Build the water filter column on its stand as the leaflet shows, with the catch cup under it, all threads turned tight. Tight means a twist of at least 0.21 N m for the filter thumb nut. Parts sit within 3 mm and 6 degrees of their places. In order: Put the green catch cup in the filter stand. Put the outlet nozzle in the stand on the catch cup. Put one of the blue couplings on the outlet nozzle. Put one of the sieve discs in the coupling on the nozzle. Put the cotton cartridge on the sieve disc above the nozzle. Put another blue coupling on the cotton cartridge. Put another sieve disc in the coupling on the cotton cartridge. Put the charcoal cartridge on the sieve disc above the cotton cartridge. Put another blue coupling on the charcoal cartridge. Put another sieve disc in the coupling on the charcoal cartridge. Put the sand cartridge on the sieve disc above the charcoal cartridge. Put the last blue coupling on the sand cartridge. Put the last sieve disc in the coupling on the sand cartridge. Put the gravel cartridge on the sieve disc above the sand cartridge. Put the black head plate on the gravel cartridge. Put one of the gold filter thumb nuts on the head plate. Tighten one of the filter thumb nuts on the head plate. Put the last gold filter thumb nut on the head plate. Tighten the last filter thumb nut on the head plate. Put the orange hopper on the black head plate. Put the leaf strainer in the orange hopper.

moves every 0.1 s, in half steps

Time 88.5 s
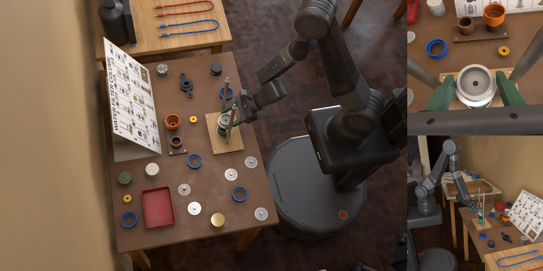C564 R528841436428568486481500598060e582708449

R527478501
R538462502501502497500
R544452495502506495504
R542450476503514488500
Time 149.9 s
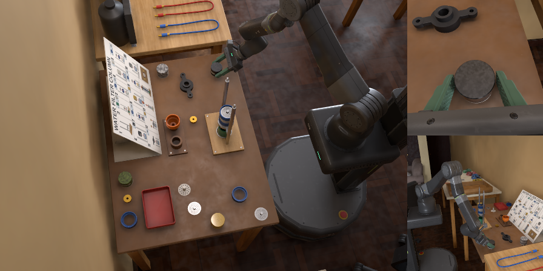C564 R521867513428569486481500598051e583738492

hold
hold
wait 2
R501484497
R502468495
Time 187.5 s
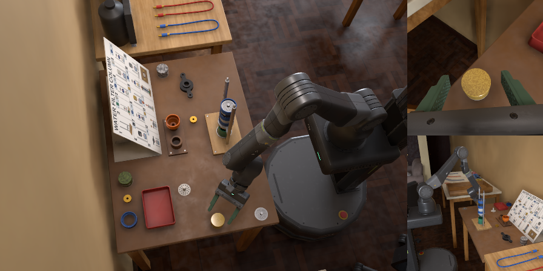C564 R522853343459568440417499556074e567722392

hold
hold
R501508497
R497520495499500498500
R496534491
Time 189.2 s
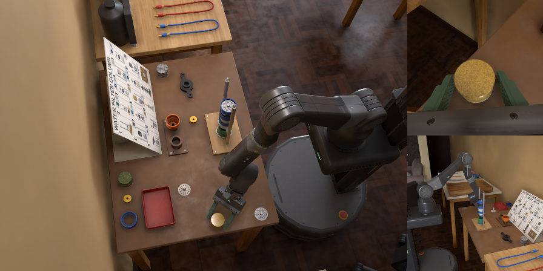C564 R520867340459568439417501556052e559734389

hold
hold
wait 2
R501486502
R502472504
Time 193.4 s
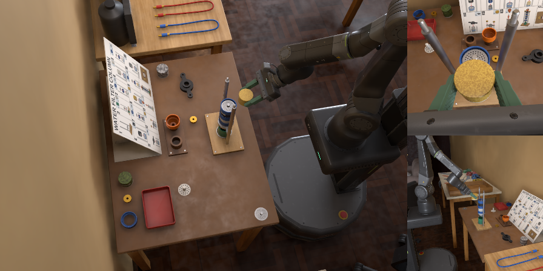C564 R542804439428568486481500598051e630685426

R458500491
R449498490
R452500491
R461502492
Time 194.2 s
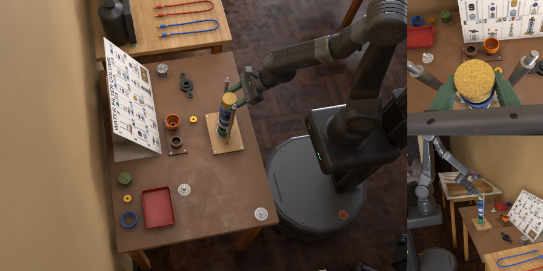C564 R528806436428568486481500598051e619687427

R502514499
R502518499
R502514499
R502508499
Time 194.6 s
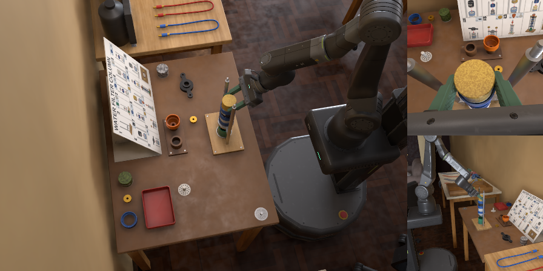C564 R528810436428568486481500598051e615688429

hold
hold
hold
R502502499502500499510
R502502499502500499509
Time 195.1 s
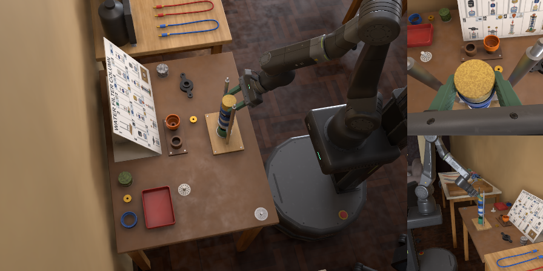C564 R528810436428568486481500598051e615688429

hold
hold
R500500500
hold
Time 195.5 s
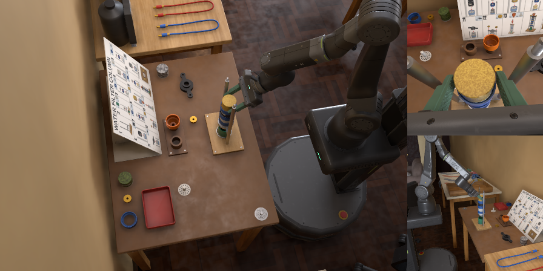C564 R528810436428568486481500598060e615688429

R506494499
R516484501
R528472503500498500500
R538460500500494500500
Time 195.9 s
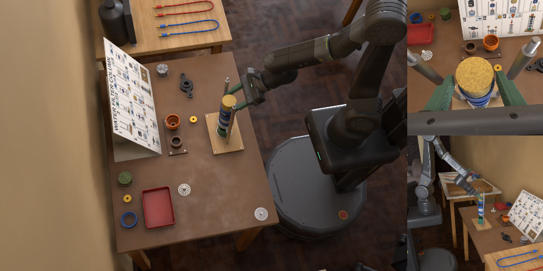C564 R531807437429568486480500598060e620687428

R534448487498490501504
R521438468498484501500
R500436447500480500513
R476440429501480502500
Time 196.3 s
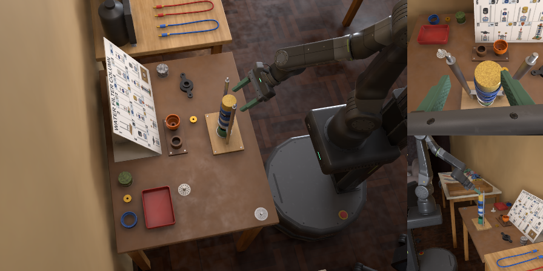C564 R535795430430568477469500595073e635684423

R454454420501480502508
R438470418500482500500
R428486421498482501500
R423502423498484501500
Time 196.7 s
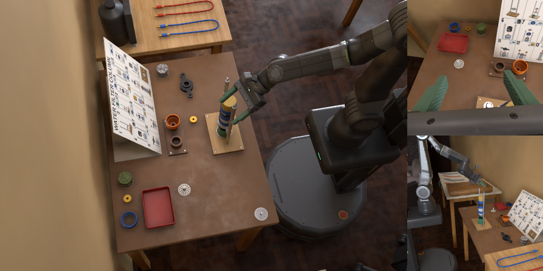C564 R523788413434568468456500590081e631684421

R420514427499484503500
R421524428499486503500
R421532433498488501500
R422538435500488500500
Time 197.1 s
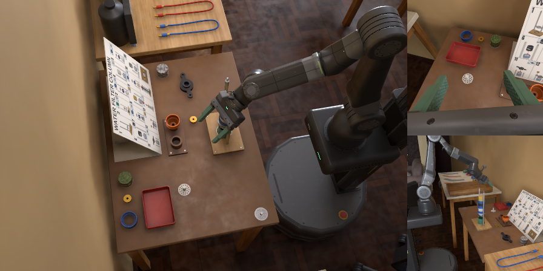C564 R506793397437567461447500585081e611689417

R422544437500488500500
R425548438498490501500
R427552441499492503500
R428554445499492503500
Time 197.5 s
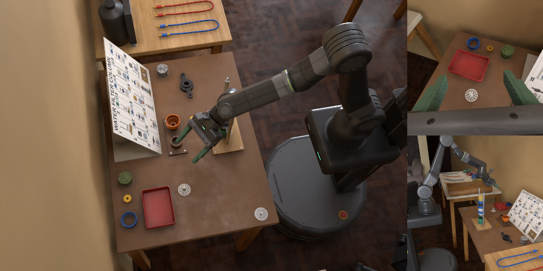C564 R489803383441567456441500580081e592698411

R429558447498492501500
R429560447500494500500
R432562448500494500500
R434564447
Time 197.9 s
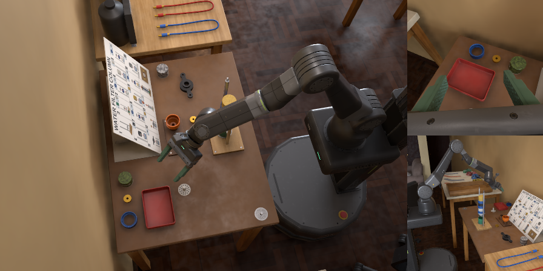C564 R474816371444568453436501577081e575711404

R434568451501496502500
R434570451501496502500
R436570452
R436572452500498500500
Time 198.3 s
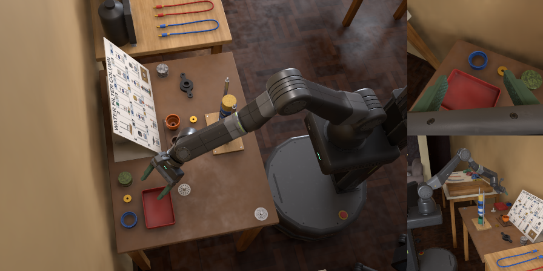C564 R459831359445568452434500575081e561728396

R438572451
R439574453
R443570458
R450564463
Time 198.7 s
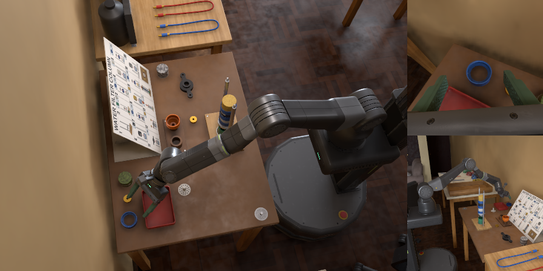C564 R446847348446568451433500575081e551748389

R462552474500502500500
R475536483
R485518491
R493506499
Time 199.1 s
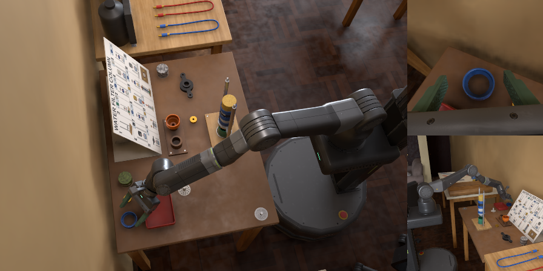C564 R440855343446569452434500575081e547760385

hold
hold
hold
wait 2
R503498503
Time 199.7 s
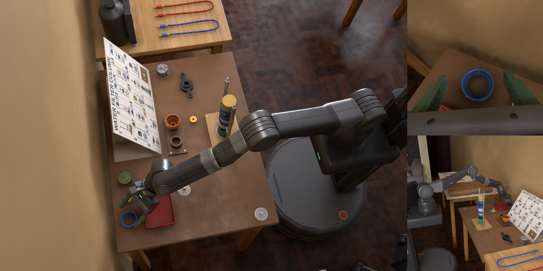C564 R439856343445568452434500575081e547761385

hold
hold
hold
R500508500
R495518498
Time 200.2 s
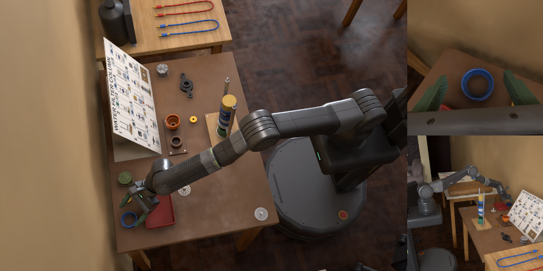C564 R439856343445568452434500575081e547761385

R491532495
R490540493
R495542494
R497534497
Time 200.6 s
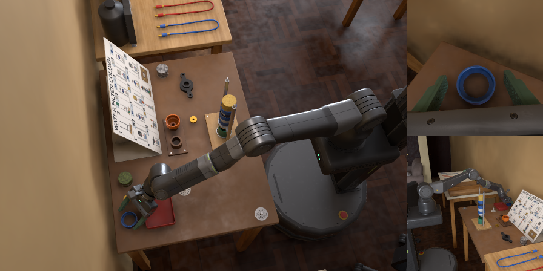C564 R437865342446569452434500575081e545770384

R500524500
R501516502
R501506502
hold
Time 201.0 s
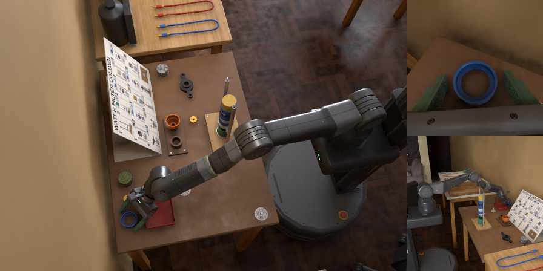C564 R437869342445568452434500575081e544774384

hold
R503498501501500502467
hold
R502498499
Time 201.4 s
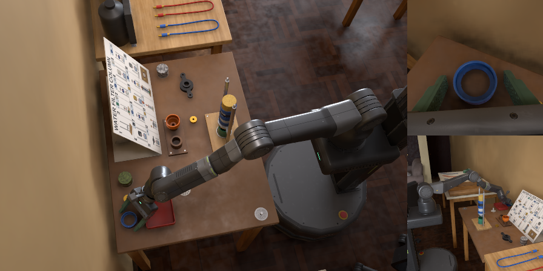C564 R437869342445568452434500575074e545774384

hold
hold
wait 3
R503486501
R504470505
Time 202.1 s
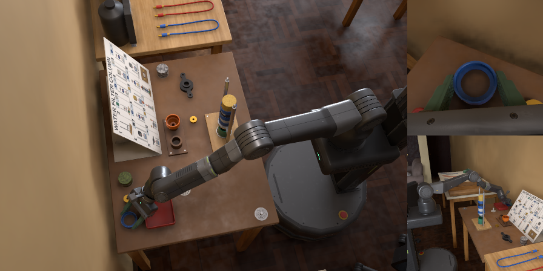C564 R437868342445568452434500575059e545773384

R516448515498500501500
R529436529
R542426543498500501500
R552424551498500501500
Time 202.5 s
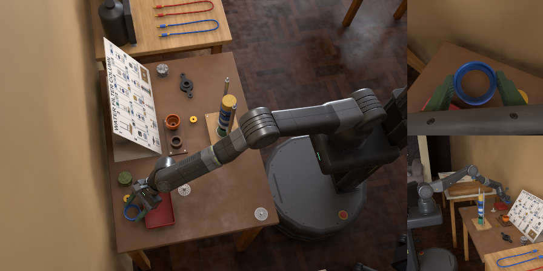C564 R442856347444567452434500575059e548757388

R554422556498500501500
R554424556498500501500
R557426557498500501500
R558426559498502501500
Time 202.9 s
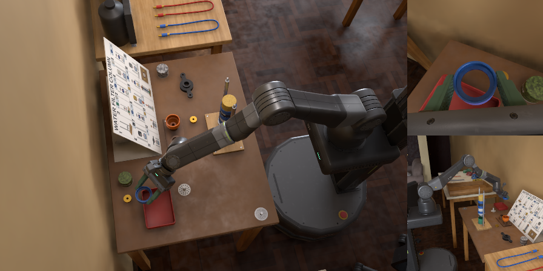C564 R454839360443566451435500576059e556735397

R558428559
R560428558500504500500
R561430560500504500500
R559430561498504501500
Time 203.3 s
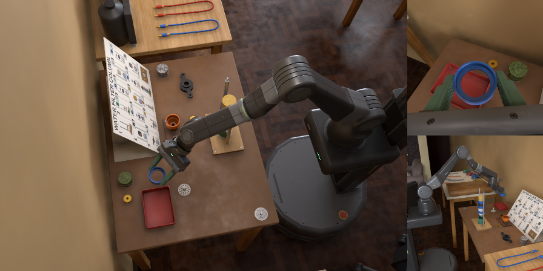C564 R467824372441565452437500578059e567718405

R559432561498506501500
R561434560500506500500
R561434562500506500500
R562436564500508500500
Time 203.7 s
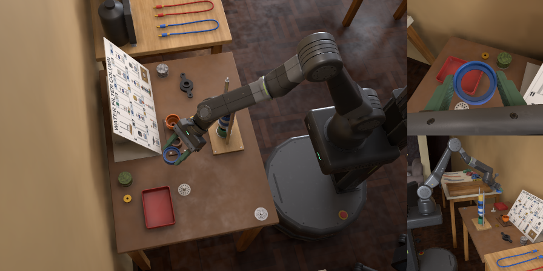C564 R479810386438564454440500580059e582704413

R563436566502508499500
R562438564502508499500
R565440565499510498500
R566444567499510498500
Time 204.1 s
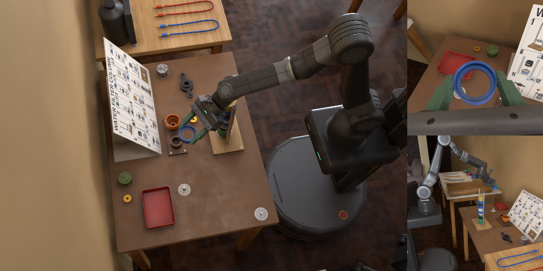C564 R493797400436564459446500584059e599694419

R568444566502510499500
R568448566502512499500
R571452569501514497500
R574456570501514497500
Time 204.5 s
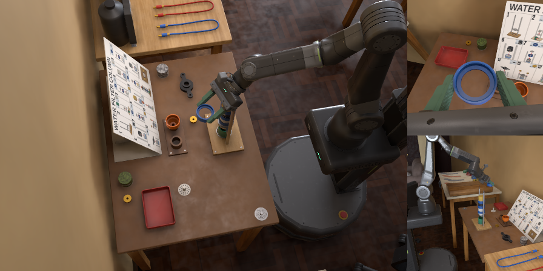C564 R508786415433565465454500589059e618687422

R577464568502514499500
R580474569502514499500
R581490566501516497500
R581510562501516497500
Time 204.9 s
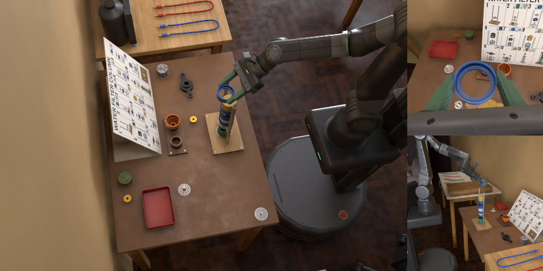C564 R525780430430566473464500593059e637684422

R576534551501516497500
R569554539500518496500
R556566525500518496500
R542566514503514497500
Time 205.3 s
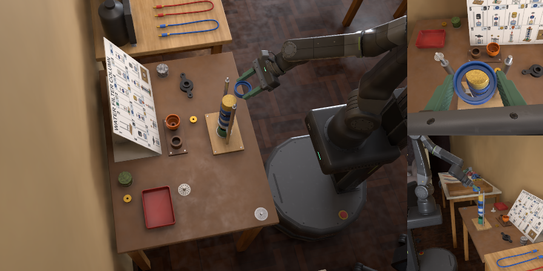C564 R539790438428567482476501597059e642684422

R527552505501510497500
R516534501501506497500
R507518501
R502506499500502500500
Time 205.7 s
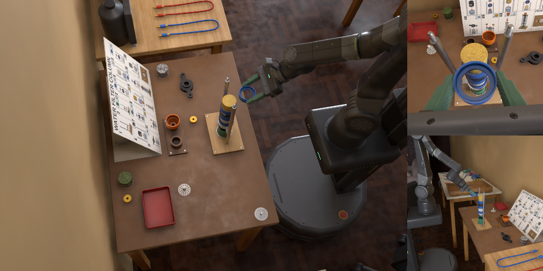C564 R543798439429568486481500598059e638684423

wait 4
R499500498
hold
R499500498
hold
hold
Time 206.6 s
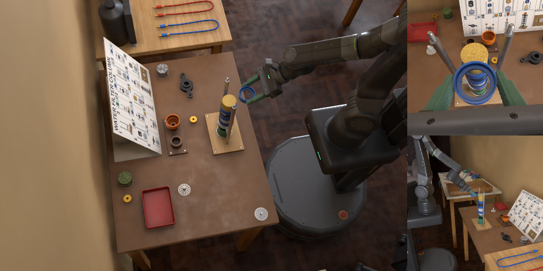C564 R543799439428568486481500598059e638684423

R488500497
R471500494
R456500490
R448500488
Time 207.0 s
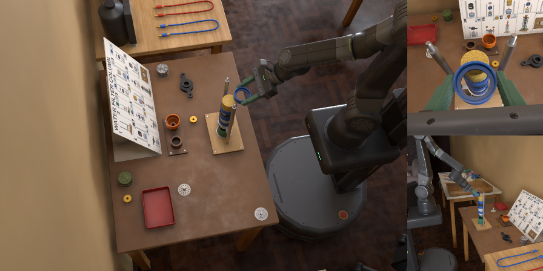C564 R538799438428568486481500598059e633684424

R451500489
R461502492
R475504494
R488506497
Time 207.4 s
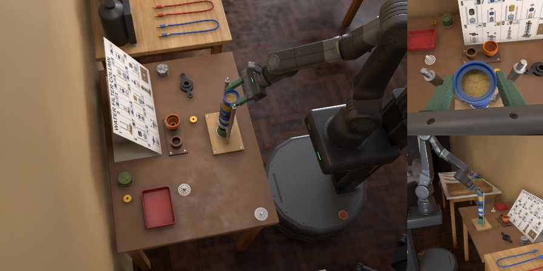C564 R529800436428569486481500598059e626685425

R496508500
R500510500
R502514499
R502514499
